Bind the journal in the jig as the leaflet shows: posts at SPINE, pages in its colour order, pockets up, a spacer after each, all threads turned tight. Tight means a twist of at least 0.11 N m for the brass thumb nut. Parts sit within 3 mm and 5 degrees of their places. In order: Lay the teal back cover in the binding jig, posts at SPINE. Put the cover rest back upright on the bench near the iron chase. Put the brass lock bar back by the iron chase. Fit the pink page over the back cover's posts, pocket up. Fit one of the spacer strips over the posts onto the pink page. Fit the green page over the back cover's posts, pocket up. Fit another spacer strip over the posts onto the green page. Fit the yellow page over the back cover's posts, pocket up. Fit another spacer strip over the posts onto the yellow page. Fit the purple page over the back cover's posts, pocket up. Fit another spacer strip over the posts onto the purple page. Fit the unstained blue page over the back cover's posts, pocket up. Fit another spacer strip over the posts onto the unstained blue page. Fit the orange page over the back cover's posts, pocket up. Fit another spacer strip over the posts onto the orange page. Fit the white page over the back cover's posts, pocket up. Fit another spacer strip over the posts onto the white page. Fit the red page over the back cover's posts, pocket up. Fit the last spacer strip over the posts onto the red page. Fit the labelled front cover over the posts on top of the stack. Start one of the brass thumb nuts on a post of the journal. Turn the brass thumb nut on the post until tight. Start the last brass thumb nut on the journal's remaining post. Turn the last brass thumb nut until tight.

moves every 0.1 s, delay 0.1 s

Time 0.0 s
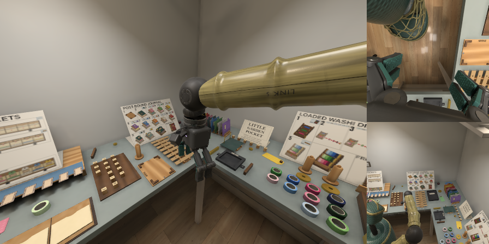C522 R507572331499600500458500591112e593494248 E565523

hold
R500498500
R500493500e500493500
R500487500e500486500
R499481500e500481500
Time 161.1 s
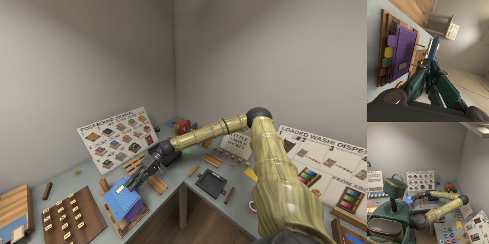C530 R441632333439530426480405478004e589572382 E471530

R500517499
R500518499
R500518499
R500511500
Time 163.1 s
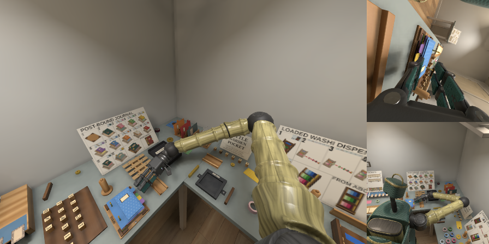C530 R450640344449535422486407467029e590572382 E471530

R509475527524464507500
R502477526527464509500
R495481525529466510500e463468505
R489486524531469510500e465470503
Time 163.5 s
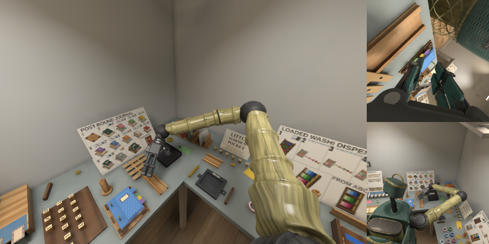C530 R454630355483560422521425438029e576558384 E471530

R483492524534471511500e469468500
R478500522536474510500e470467498
R474507520538477510500e471467496
R475517517537480508500e472471496
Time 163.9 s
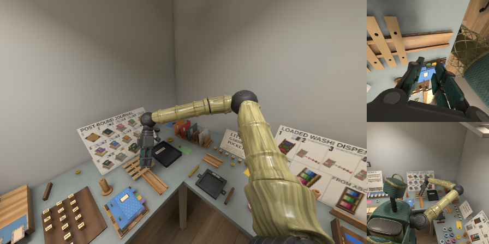C530 R446629366497590456558466426029e564546384 E471530

R478524513534483506500e472476496
R486524507522489504500e480488498
R494519502510494502500e492500501
R499511500e497502501
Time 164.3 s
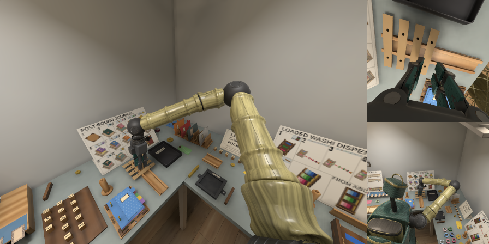C530 R439637371495599491574497433029e556540383 E471530

hold
hold
hold
R500506499
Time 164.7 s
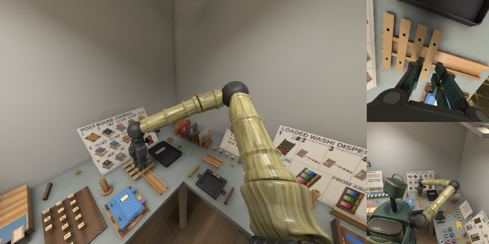C530 R439640371495600493575500434029e555540383 E471530

R500513499
R500519499
R500521500
R500518500e498512504
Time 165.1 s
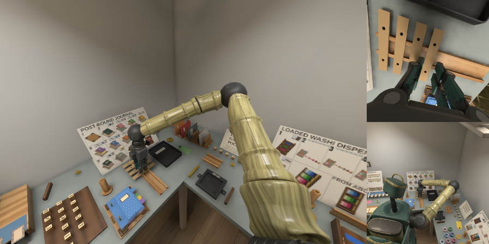C530 R439646370495600493575500434029e553543384 E471530

R500512499e499509503
R500506499
hold
hold
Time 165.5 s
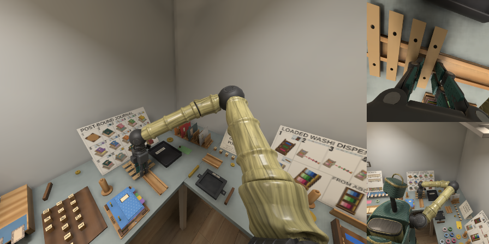C530 R439651370495600493575500434029e552546385 E471530

R499501500500500500491
hold
hold
hold
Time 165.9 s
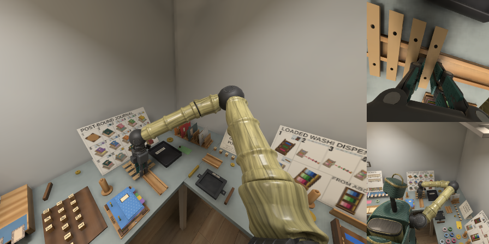C530 R439651370495600493575499434023e552546385 E471530

R500500500500500501495
hold
hold
R500492500
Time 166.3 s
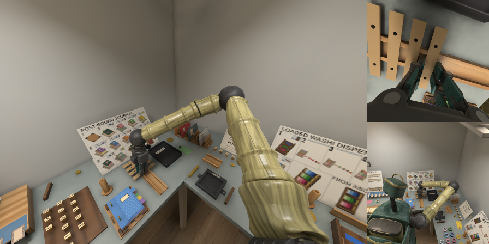C530 R439651370494600493575500434023e553546385 E471530

R499482498500498499500
R499470490499487498500e499487496
R498462479498474497500e497489497
R496463464497463497500e490490497
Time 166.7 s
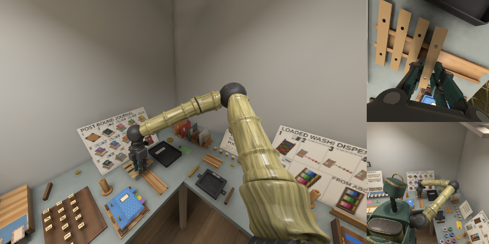C530 R439639366497600491587498450023e553541384 E471530

R494468450496456497500e481491498
R493474441496453499500e477495499
R493478439497453500500e475495499
R495484439499453502500e472496498
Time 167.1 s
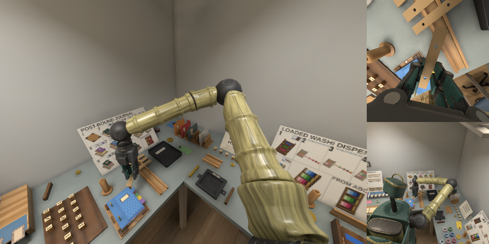C530 R436627343506599488599495515023e544537383 E471530

R495489440500454503500e472498499
R496500449501459504500e472502499
R497511461501465504500e475506500
R498517478500478502500e484510502
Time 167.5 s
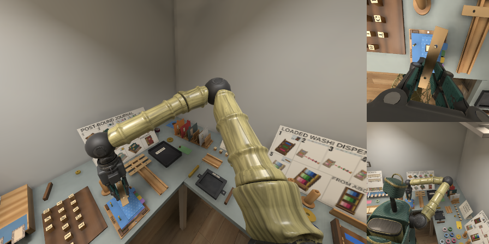C530 R435626322507600494572499569023e532538382 E471530

R500517491500489501500e492511503
R500511498
hold
hold
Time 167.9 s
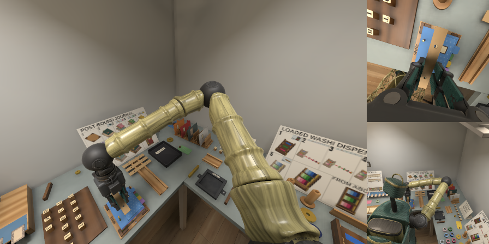C530 R435631319507600494565500576023e530540383 E471530

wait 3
R500500500
hold
hold
R496502496
R492505491
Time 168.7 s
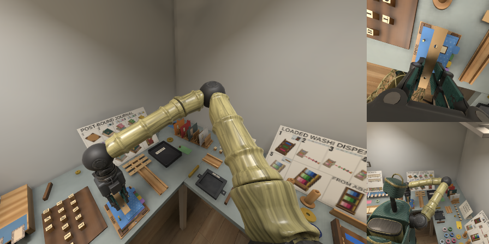C530 R434631319507600494565500576023e529540383 E471530

R489509487
R490513487
R494514492e488509501
R497514497e493511502
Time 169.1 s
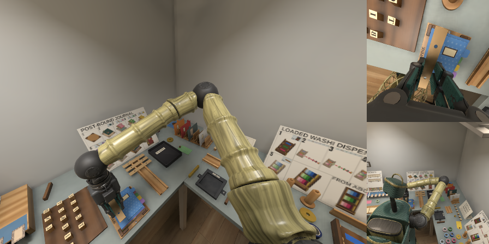C530 R430637314507600495565499576023e522542382 E471530

R500514500e497509502
R500515500e497508502
R500516500e496509502
R500514500e497508502
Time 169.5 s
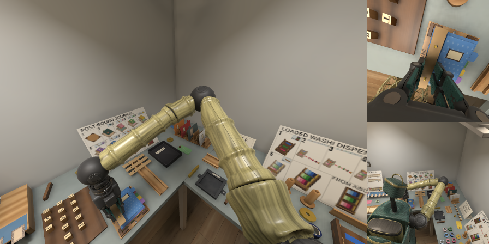C530 R430643314507600494565500576023e520546383 E471530

R500509500
hold
hold
R501500500500500500510
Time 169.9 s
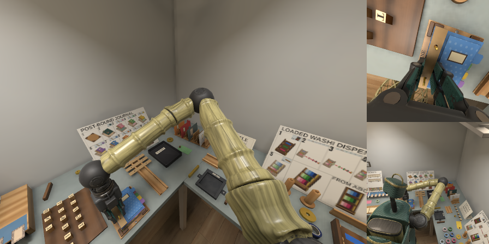C530 R430645314507600495565500576023e519547383 E471530

R501500500500500500505
hold
hold
R499499500
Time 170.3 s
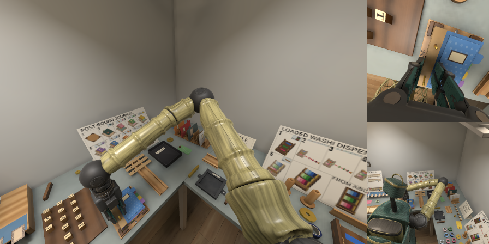C530 R430645314506600495565500576028e519547383 E471530

R499491500
R500482501500501500500
R502471510500505499500e514485498
R504466523500510498500e523485499
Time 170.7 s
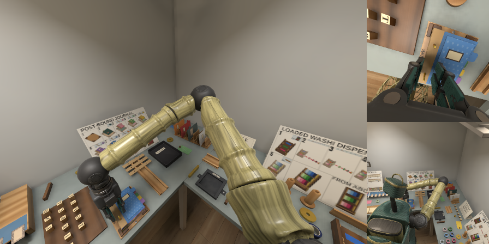C530 R431638316507600495568499574028e523543383 E471530

R507471542500514498500e534489501
R510479557500515498500e541494503
R512486565500515497500e540498503
R514489568500515497500e538501502
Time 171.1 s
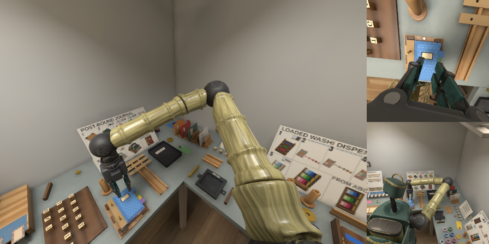C530 R434628338508599492582497557028e539540383 E471530

R515492568501515497500e535504502
R516493567501514497500
R517494567501514497500
R518494568502514497500e523502499
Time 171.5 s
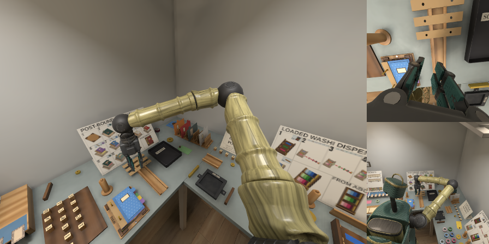C530 R441625368511599490592494538028e552541384 E471530

R518493566502514498500e519505500
R519492567502514498500e517502499
R520492567502514497500e512501499
R521491566502514497500e508501499
